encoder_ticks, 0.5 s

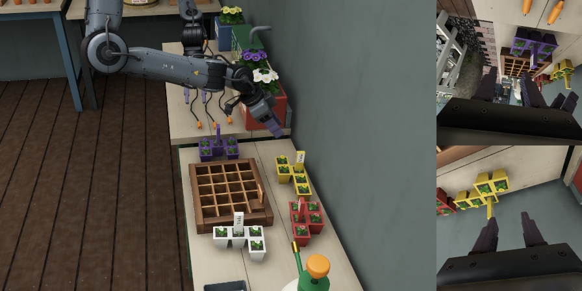R joints -10 27 -28 95 0 -41 32, 438 -219 965, 58 7 -81, -13 99 0, 44. L joints -4 23 -67 99 -13 -34 3, 173 -106 978, 13 -66 -74, 98 19 0, 44. Torso joints 730. Camera 383 -1245 1669, -9 79 -61, 99 12 0
1935,2353,1732,3132,2045,1577,2412,44,2002,2308,1288,3176,1900,1663,2081,44,730

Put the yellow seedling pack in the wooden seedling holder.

1955,2371,1782,3090,1969,1615,2443,44,2002,2308,1288,3176,1900,1663,2080,44,730
